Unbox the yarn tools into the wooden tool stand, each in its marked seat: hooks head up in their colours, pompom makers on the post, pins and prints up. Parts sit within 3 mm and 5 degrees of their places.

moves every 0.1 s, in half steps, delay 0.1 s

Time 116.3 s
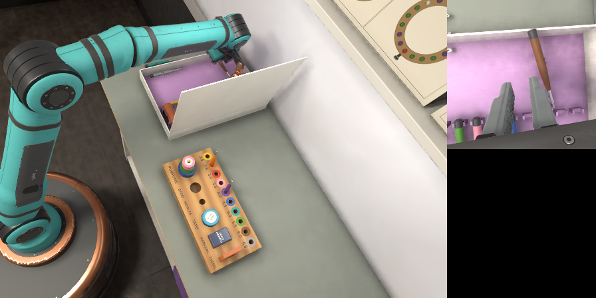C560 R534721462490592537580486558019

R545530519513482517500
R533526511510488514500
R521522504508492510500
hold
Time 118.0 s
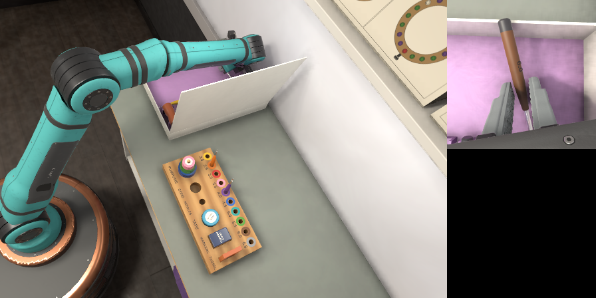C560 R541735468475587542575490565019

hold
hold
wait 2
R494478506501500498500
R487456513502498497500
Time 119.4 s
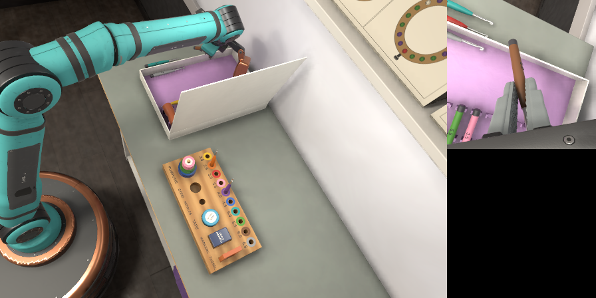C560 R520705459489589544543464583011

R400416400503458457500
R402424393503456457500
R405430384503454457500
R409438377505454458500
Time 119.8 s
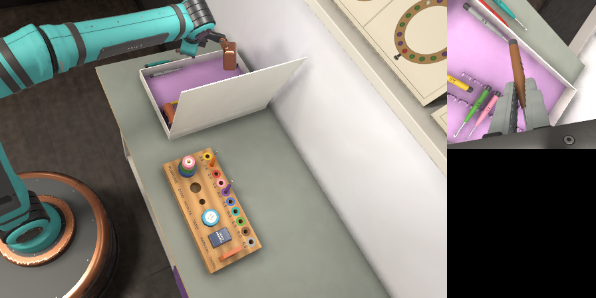C560 R503691442500589545511455589011

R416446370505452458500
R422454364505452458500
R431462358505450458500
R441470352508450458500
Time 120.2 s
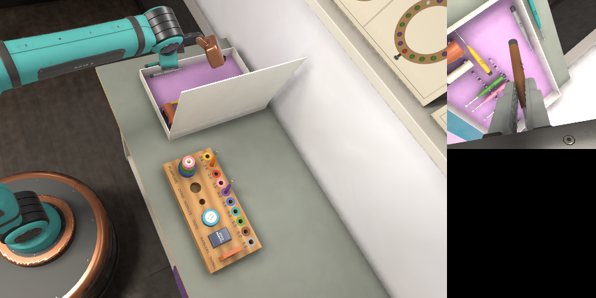C560 R490682420509586550475453585011

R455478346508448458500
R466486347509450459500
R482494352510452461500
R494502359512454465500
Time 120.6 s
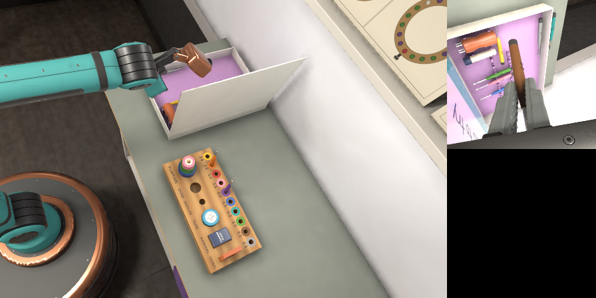C560 R483679394513580558441459569011

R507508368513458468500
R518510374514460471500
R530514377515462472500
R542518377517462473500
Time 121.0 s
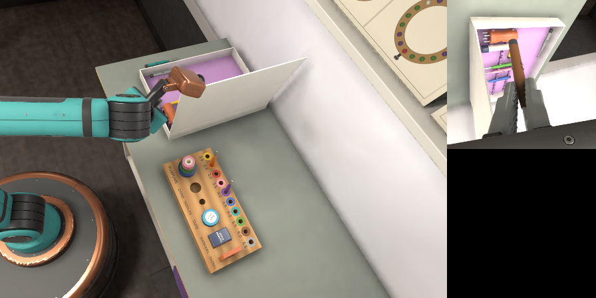C560 R484680372512572568419468549011

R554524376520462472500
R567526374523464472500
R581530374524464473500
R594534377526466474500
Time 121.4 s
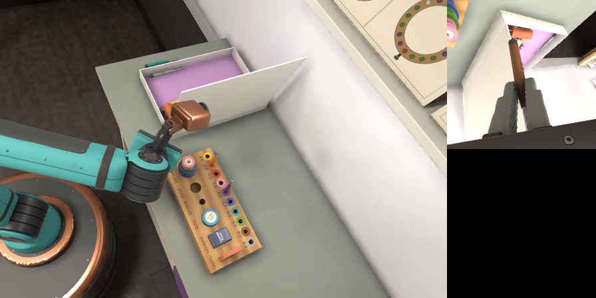C560 R494684351508562578406479526011

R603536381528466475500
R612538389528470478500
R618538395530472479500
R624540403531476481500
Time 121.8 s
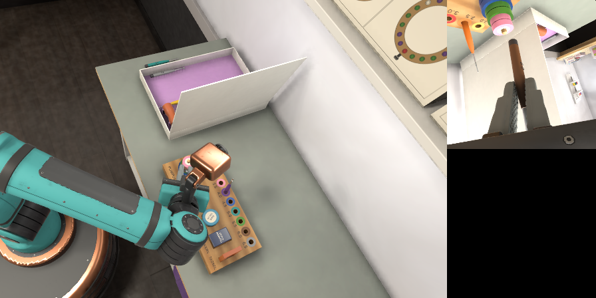C560 R511690332501548588401491506011

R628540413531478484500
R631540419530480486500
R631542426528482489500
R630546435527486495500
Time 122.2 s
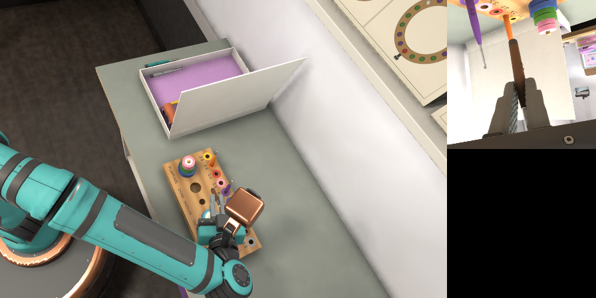C560 R533697317492532594400501492011

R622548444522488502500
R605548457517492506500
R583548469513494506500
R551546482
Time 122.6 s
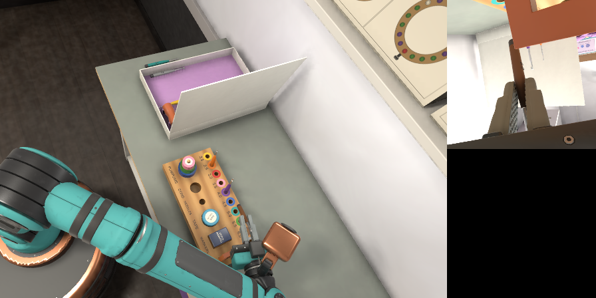C560 R554705308486520597401501485011

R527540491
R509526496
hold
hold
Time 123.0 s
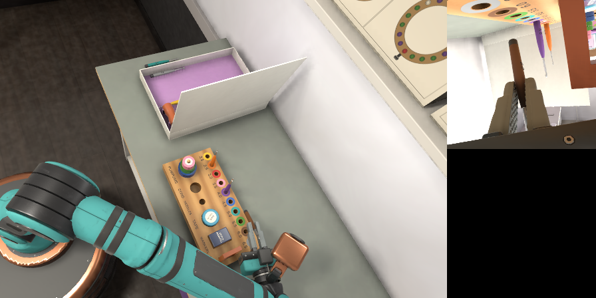C560 R559712306485517597401500484011

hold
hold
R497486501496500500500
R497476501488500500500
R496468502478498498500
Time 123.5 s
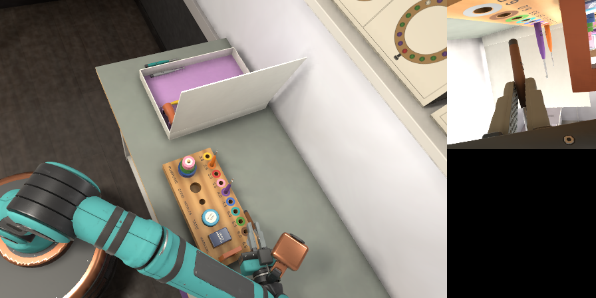C560 R559712306485518597401500484011

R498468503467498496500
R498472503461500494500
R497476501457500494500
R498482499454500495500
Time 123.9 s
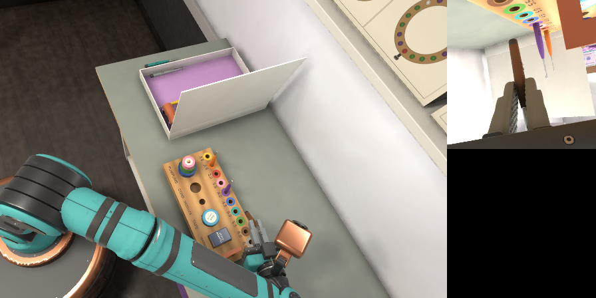C560 R559707307484534593401499483011

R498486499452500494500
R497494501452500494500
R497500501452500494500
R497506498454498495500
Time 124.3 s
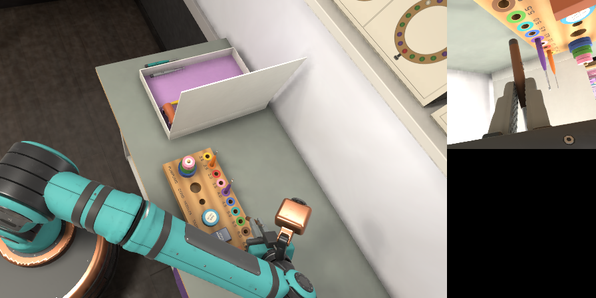C560 R559706307485558580401498484011

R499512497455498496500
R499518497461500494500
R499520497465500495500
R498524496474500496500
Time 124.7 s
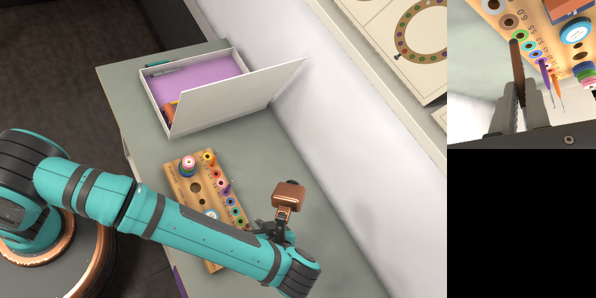C560 R559708306487577563401497484011

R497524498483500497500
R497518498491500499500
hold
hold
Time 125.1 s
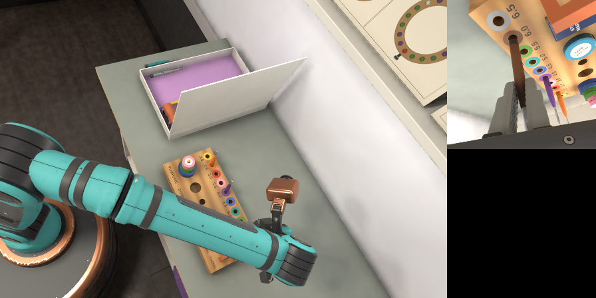C560 R559712306489584553401497484011

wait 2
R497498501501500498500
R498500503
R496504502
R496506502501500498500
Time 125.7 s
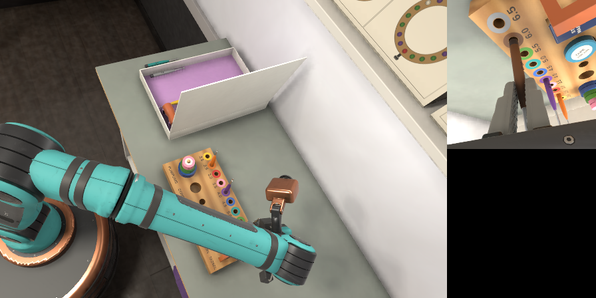C560 R559713306489584553401497484011

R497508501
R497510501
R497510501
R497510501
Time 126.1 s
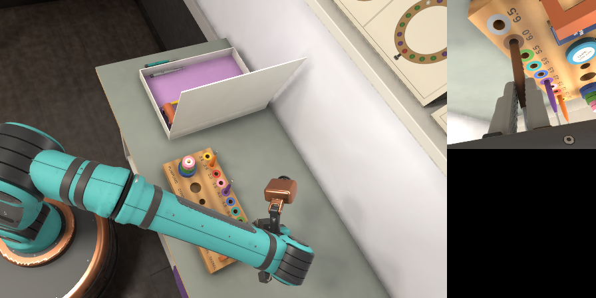C560 R559715306489584553401497484011

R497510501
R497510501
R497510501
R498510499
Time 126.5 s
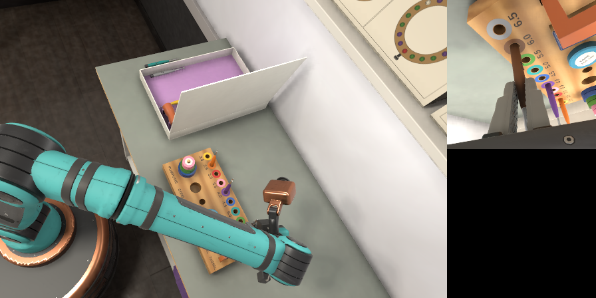C560 R559717306489584553401497484011

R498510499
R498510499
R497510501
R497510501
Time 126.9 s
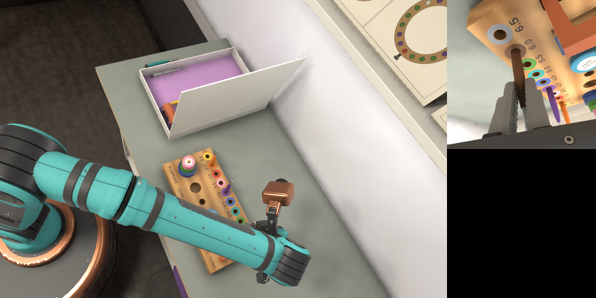C560 R559719306489584553401497484011

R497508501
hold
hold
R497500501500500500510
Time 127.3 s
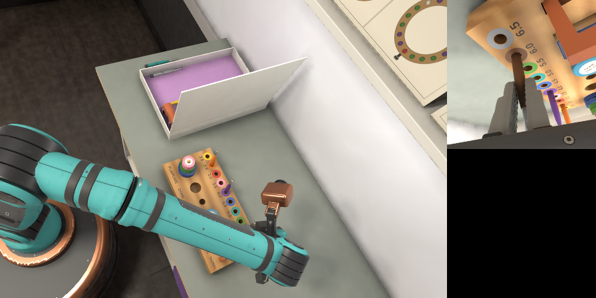C560 R559721306489584553401498484011

R497500501500500500509
hold
hold
R497492498
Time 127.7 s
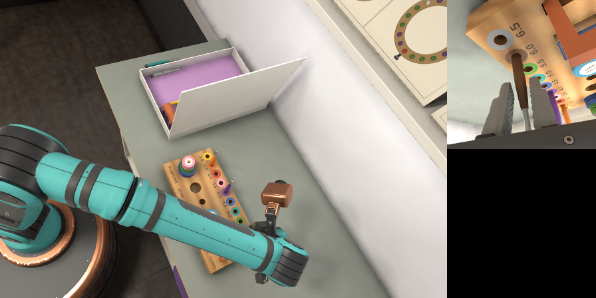C560 R559721306489584553401497484020

R500478488
R499460478
R486436465
R468420461
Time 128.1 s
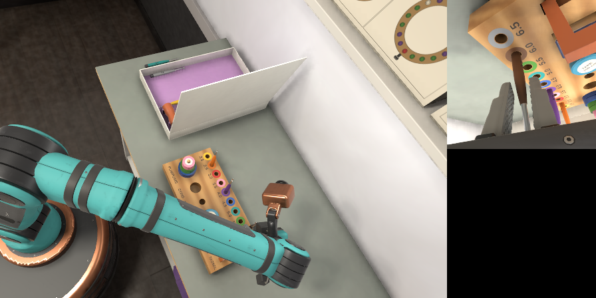C560 R559719305489584553401497484020

R434414470499500497500
R405420490
R386432513499502497500
R378442532499502497500
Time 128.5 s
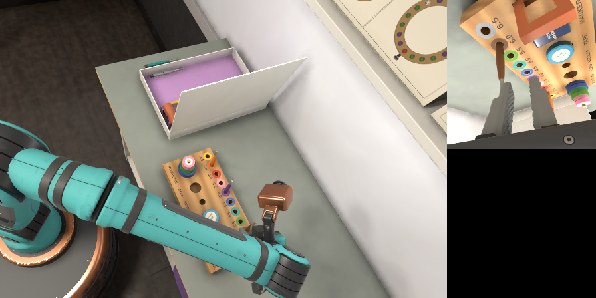C560 R551706300490584553401498484020

R379450549
R381456562499500497500
R386462573
R388466581501500498500
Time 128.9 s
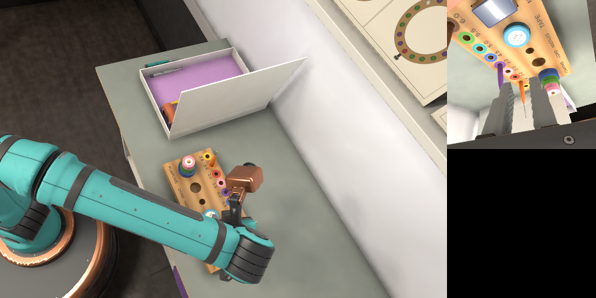C560 R531697307492584553401500485020

R394470590501500498500
R398472594
R402476599
R407478602501500498500
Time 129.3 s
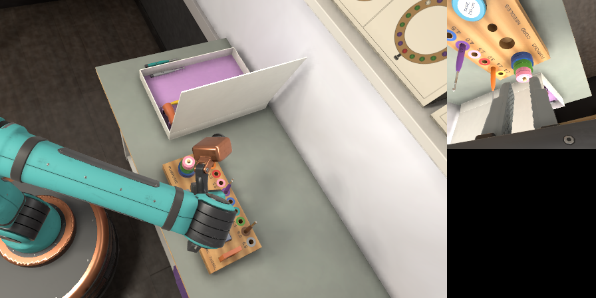C560 R513692321493585553401501485020

R411482607
R417482613
R422486616499504502500
R426488619495506504500
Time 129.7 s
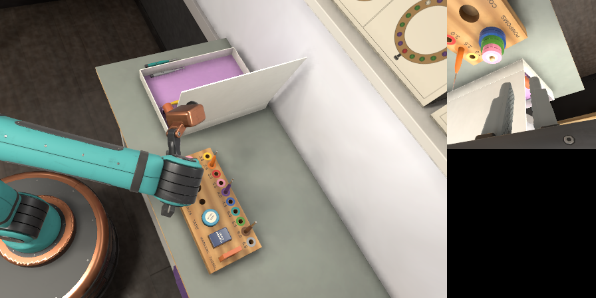C560 R498689339494585553401502485020

R431492622492512509500
R435494622491514511500
R440498625489518514500
R445502626486520515500
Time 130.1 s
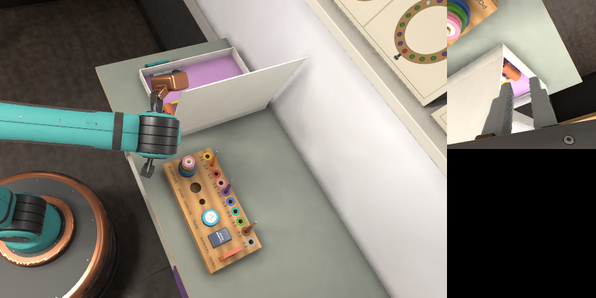C560 R486688359493587549400497491020

R450504629485522517500
R456506631483524515500
R462510632482526517500
R467514632480528516500
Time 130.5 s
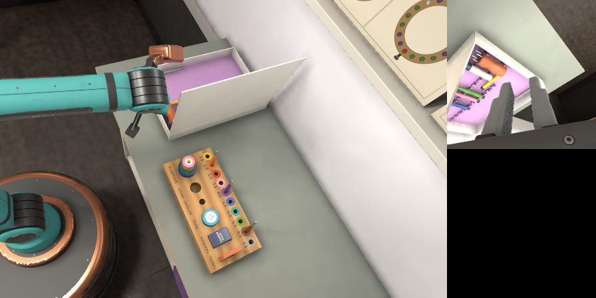C560 R477689380491591541401488504020

R471518633479530518500
R476520632477532518500
R481524632477534518500
R488528632475536517500
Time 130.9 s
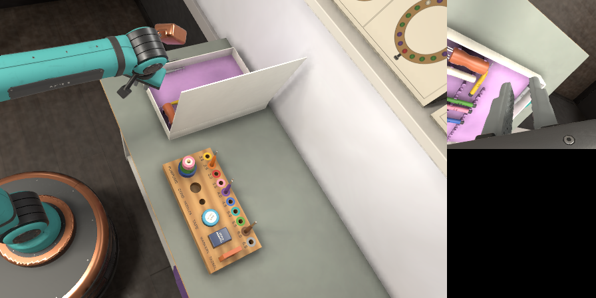C560 R471692402488594531405480523020

R492534630473536516500
R499538627473536516500
R503542623473536514500
R507544617473536514500
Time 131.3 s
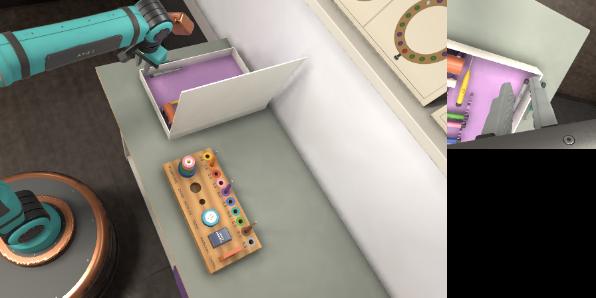C560 R470698424483597518414477545020

R511550613472536511500
R517554608472536511500
R524562605470536510500
R531568602471536508500
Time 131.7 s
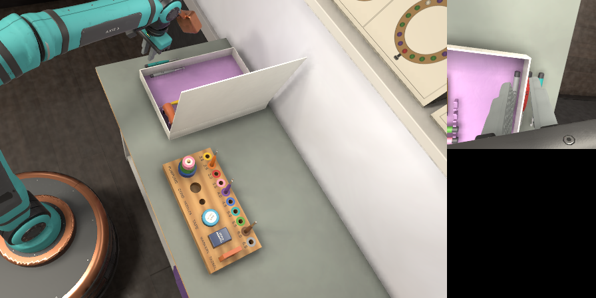C560 R471706444479598506428481566020

R538576594470534507500
R540580587471532505500
R539580569476528504500
R537574554480522502500
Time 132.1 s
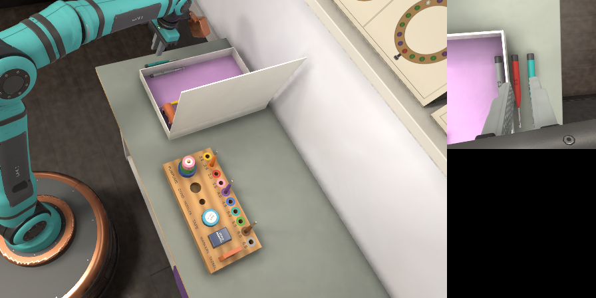C560 R477719461475597493444491582020

R530562535486516500500
R524548522490510501500
R514528511
hold
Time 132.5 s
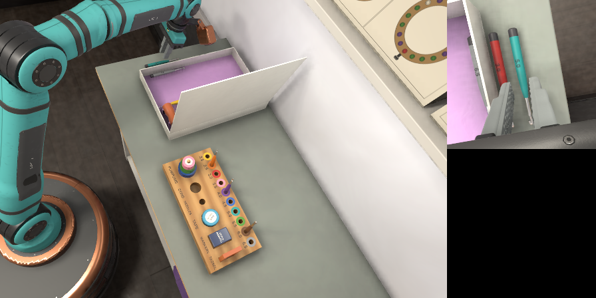C560 R483730469473595486453500588020

R501502498
R499498497
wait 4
R502496497
hold
hold
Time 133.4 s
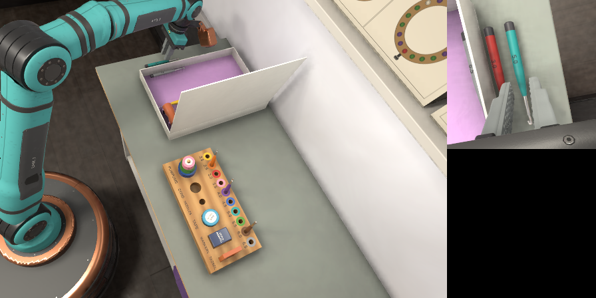C560 R483732469472595486454500589020

R500498496
hold
R499498497
hold
R498504499
R499518497
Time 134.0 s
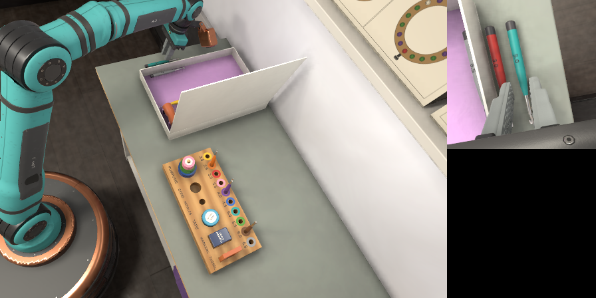C560 R484732469472595486454500589020

R499530497
R499536497
R499530497
R499520497
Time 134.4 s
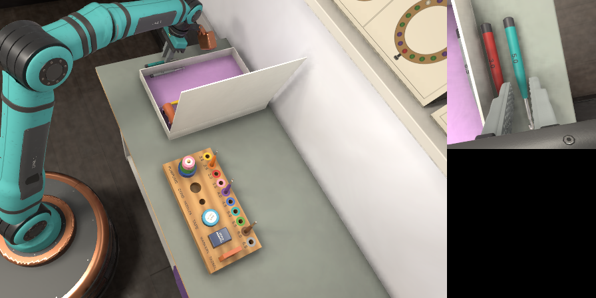C560 R484737469472595486454500589020

hold
hold
hold
R498498499501502498480
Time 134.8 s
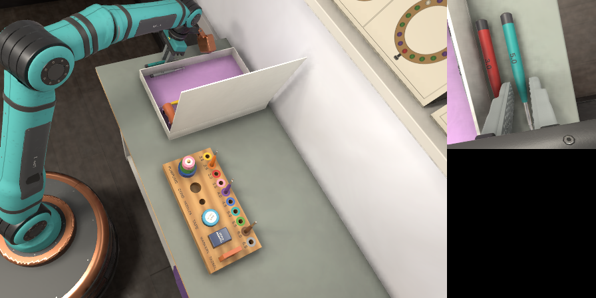C560 R484739469472595486454500589020

hold
hold
R499498497500500500500
hold
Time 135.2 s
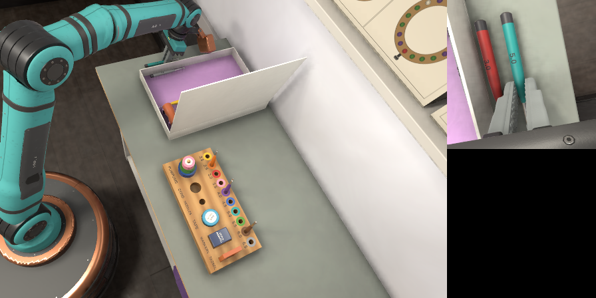C560 R483740469473595486455500589010

hold
R501476498
R500454496501500498500
R495424482505500492500
R486408465511500483500
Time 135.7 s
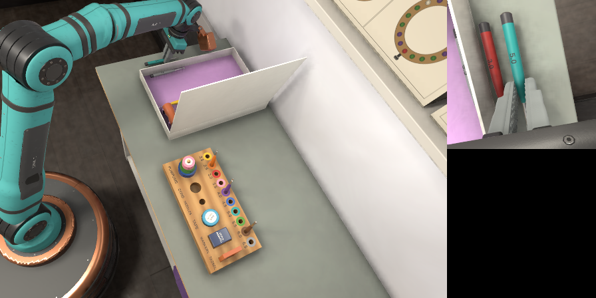C560 R484736469473595486455500589010

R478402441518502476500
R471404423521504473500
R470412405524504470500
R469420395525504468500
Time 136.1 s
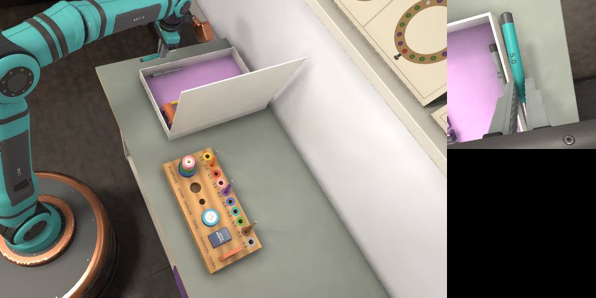C560 R480720459486599496456497590010

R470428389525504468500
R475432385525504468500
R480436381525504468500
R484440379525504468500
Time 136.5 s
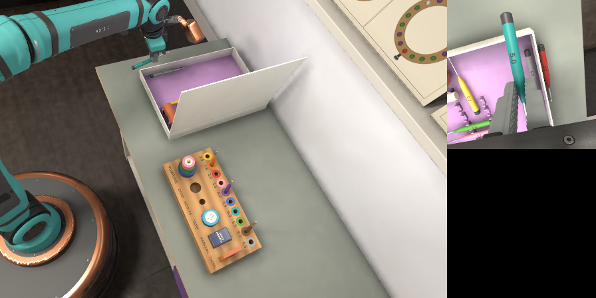C560 R476708440504599511457492590010

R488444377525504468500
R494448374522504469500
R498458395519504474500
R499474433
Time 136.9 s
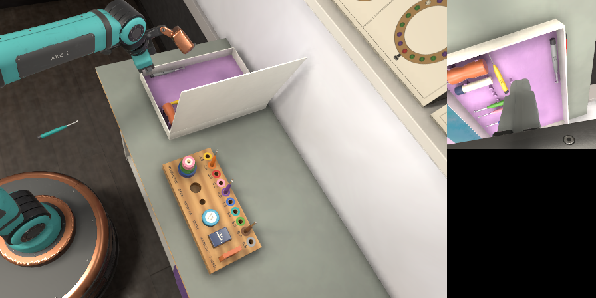C560 R474699420522594525457487589000

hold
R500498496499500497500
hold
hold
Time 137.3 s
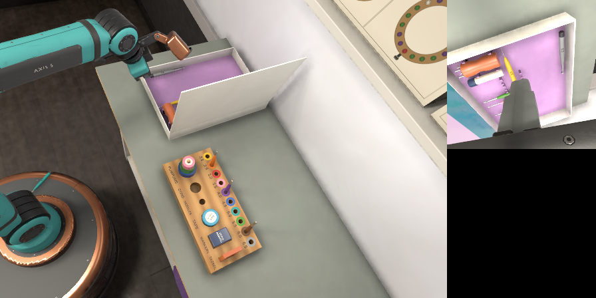C560 R475697414527592528457486589000

hold
R490480496500500500522
R478462491498500499500
R446448480490498501500
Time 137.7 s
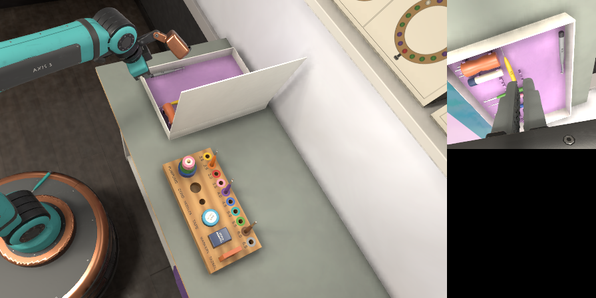C560 R474696414527592528457486589017

R417450471482496503500
R386466464471492508500
R370482459465490511500
R362502456461488513500
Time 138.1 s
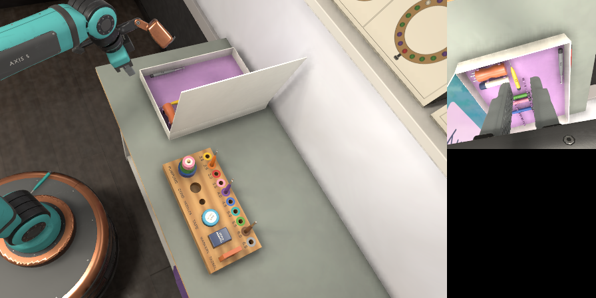C560 R460688409525595518454495589022

R358518456460488515500
R358534458459488517500
R360544460459488519500
R366554461458486521500
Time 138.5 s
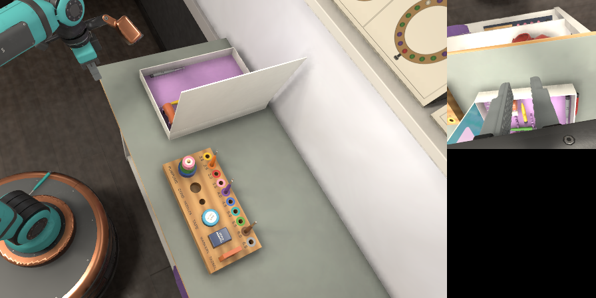C560 R436692402517598497448511585022

R370564463459486524500
R374574464458486526500
R379582467460486527500
R385590468461488528500
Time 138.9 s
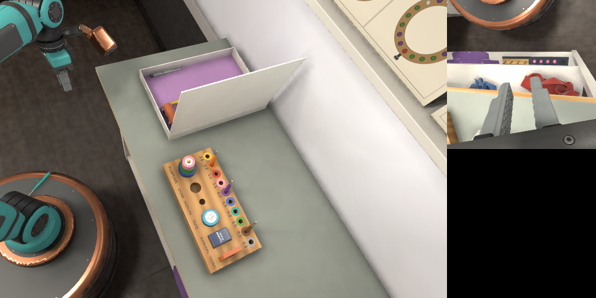C560 R415703396506597475439524576022

R392596470463488529500
R399602472465488530500
R405608474465490533500
R414614475465490533500
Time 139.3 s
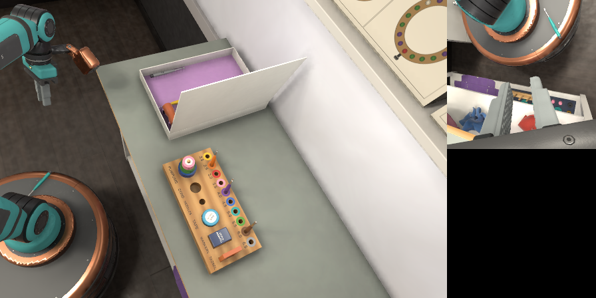C560 R397719391495589455430529565022

R421618476468492532500
R429622477470492533500
R438624478473492532500
R447628479473494532500
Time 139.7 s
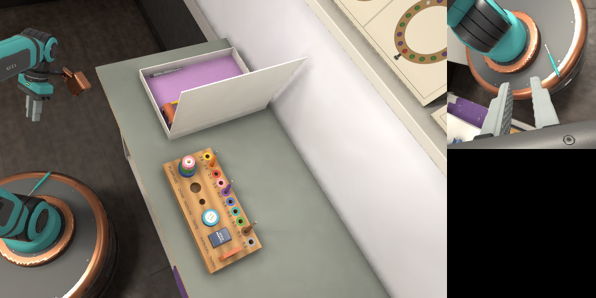C560 R385739387483577438421527555022

R453630480475494532500
R461632480477496533500
R468632480478496531500
R477632481481498530500
